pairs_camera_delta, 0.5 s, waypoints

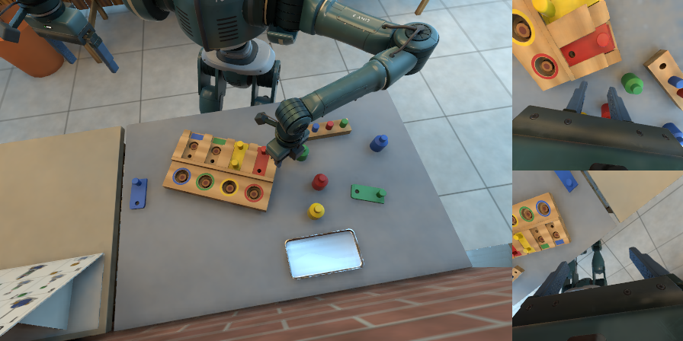R -401 -264 571, 3 39 92, -96 -25 13, 110. L 82 -35 692, 2 38 92, 76 -60 24, 38. Base. Camera 728, -3 -39 -92

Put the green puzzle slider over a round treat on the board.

R: position x=+0 y=+0 z=+0 | L: position x=+192 y=+51 z=-24 rotation rx=-0.1 ry=+5.4 rz=+12.5 | base forward=+0 left=+0 turn_left=+0.0
